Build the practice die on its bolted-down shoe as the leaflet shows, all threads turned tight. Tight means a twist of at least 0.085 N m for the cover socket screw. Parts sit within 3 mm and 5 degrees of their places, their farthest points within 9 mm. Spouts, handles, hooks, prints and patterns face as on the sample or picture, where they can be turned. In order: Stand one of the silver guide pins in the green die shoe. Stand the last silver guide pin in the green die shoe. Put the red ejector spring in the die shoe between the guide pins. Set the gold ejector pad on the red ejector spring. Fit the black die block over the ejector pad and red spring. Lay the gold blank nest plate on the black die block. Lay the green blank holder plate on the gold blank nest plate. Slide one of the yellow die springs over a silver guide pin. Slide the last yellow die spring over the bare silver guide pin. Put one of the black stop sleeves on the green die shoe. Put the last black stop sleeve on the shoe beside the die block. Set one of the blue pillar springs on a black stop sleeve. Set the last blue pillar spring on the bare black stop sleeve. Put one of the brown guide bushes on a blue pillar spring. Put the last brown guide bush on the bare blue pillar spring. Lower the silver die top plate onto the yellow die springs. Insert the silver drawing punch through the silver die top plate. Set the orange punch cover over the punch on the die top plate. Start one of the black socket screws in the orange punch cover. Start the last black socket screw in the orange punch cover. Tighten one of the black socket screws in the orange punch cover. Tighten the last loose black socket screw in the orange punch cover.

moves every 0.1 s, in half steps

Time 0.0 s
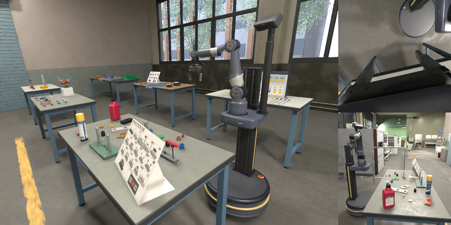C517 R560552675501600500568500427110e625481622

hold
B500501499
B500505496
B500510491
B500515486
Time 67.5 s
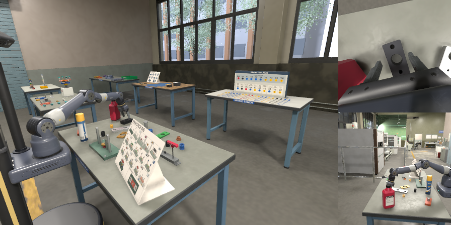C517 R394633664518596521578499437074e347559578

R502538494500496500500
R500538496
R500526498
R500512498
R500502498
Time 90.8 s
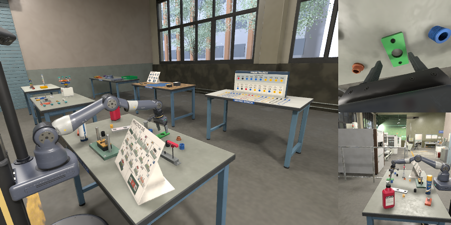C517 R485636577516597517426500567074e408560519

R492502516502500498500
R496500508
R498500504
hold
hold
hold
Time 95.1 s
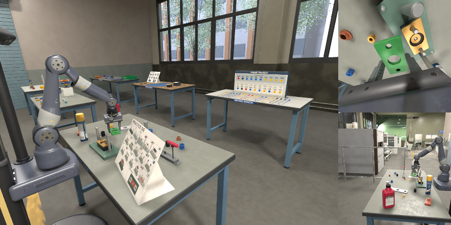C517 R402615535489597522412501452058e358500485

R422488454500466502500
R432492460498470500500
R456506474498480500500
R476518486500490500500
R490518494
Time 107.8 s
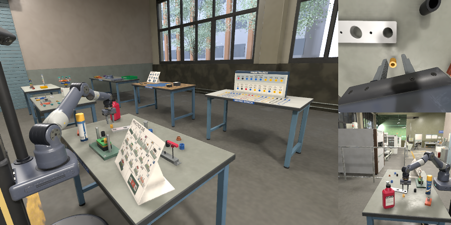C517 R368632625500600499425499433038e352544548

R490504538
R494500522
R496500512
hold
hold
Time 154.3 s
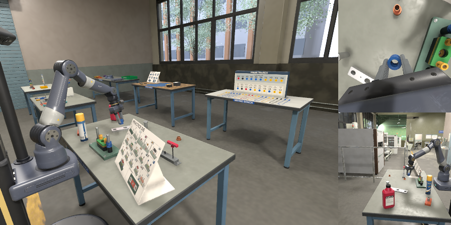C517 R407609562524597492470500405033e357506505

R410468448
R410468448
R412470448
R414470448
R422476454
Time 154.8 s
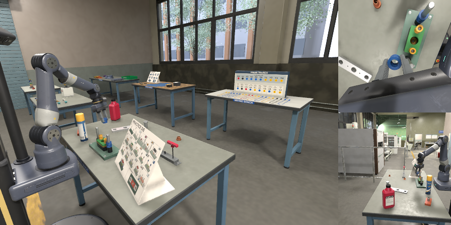C517 R383601549524597492470500405033e344498486

R434484462
R456500476
R476514486
R492518494
R498512498
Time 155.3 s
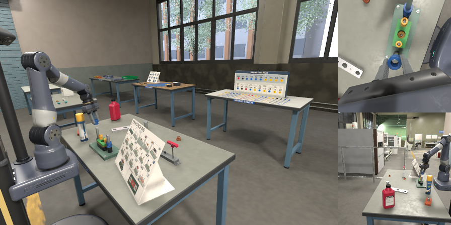C517 R373601543524597492469500405033e340497479

hold
hold
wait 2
R502500500
hold
R502500500
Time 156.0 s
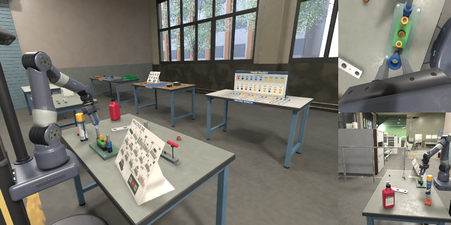C517 R373602543524597492469500405033e340497480

hold
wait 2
R500512498
R500526500
R500526500
R502522500
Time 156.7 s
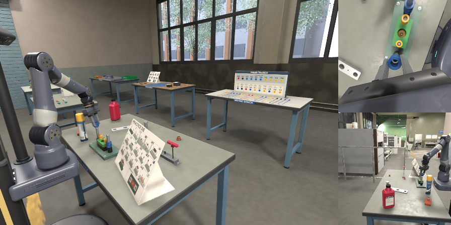C517 R373606543524597492469499405033e341497483

R502532498
R500548498
R500558498
R500562498
R500558500
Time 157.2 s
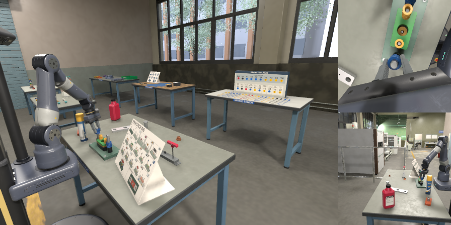C517 R373620543524597492469499405033e344500493

R500548500
R500532498
R502516498
hold
R500500498
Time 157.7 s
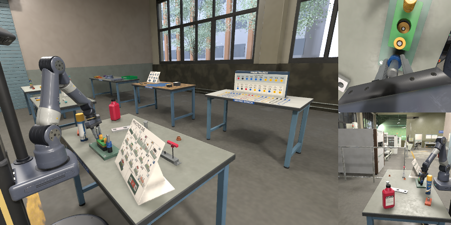C517 R373628543523597492469500405033e345502500

hold
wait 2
R502498498500500500510
R502498498500500500509
hold
hold
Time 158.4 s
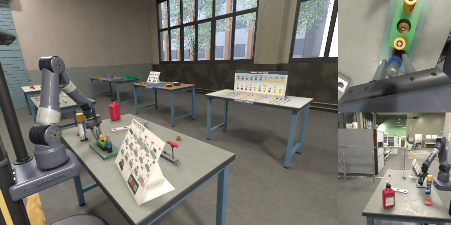C517 R373627543524597492469499405042e345502499

R500496500
R500476500
R500454498
R500436498
R502428498
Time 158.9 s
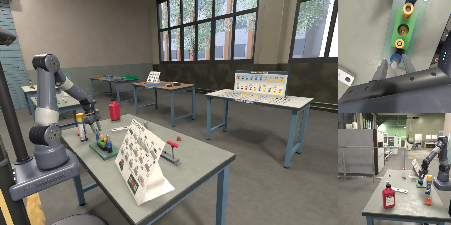C517 R373617543524597492469500405042e343499492

R510424496
R522432496500500502500
R552472496502500506500
R582514494502500508500
R598534492502500508500
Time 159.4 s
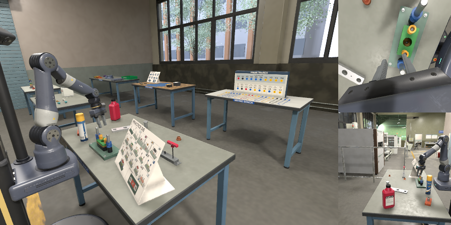C517 R386609542519598493469499405042e345498485

R596536492502500508500
R596536492504500508500
R598538492504500508500
R596538492502500506500
R596538492502500506500
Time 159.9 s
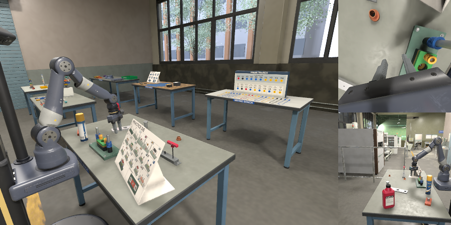C517 R412619540511599496469499405042e361503495

R594536492504500508500
R596538492504500508500
R594536492502500508500
R592536492502500506500
R582532492504500506500
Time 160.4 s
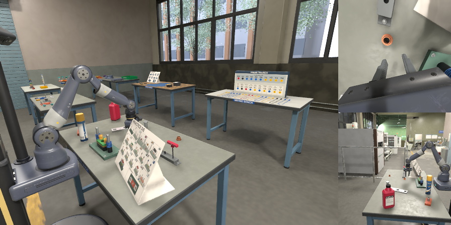C517 R438630538503600498469499405042e381514501

R566524492502500506500
R550518494
R534512496502500502500
R518506498
R510502498
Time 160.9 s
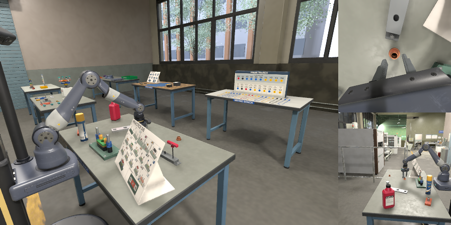C517 R448634537499600500469500405042e391522502

hold
hold
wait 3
R496498500
hold
hold
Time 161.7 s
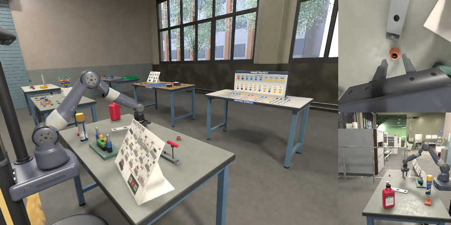C517 R448634537500600500469500405042e391522502

hold
R500516498
R500532496
R500538496
R498532498
R498524498
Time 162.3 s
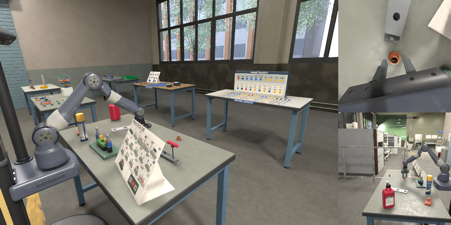C517 R448641537500600500469500405042e394525504

R498512498
R500504498
R500500500
hold
R498498498500500500476
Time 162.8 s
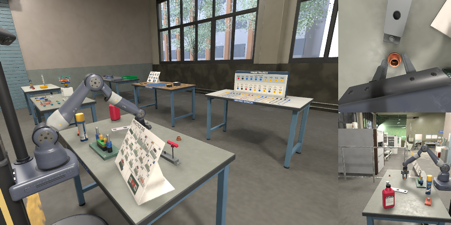C517 R448643537500600500469500405042e395526504

R498498498
hold
hold
hold
hold
R500494498
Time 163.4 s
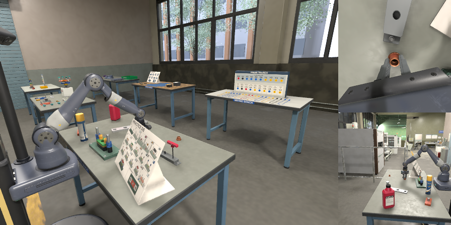C517 R448643537500600500469500405025e395526504

R500476498
R498452498
R498432498
R496420498
R486408492
